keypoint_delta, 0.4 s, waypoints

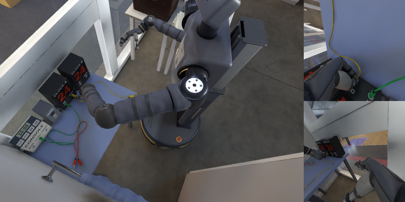R -69 961 845, -17 58 -80, -98 0 20, 96, tips 15 -12 123, 21 106 124, 4 106 125, -13 107 122, -28 104 102. L -361 1012 465, -81 57 -9, -38 -64 -66, 0, tips 13 -39 124, 18 -49 125, 6 -44 67, -10 -42 60, -22 -41 54. Base. Camera 1052, 8 91 41, 100 -9 0

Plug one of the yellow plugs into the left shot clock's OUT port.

R499500500500501500500500500t500500500 L500498502498496500501501506t504481493i503518491m500500498r499500499l500500500 B500500500
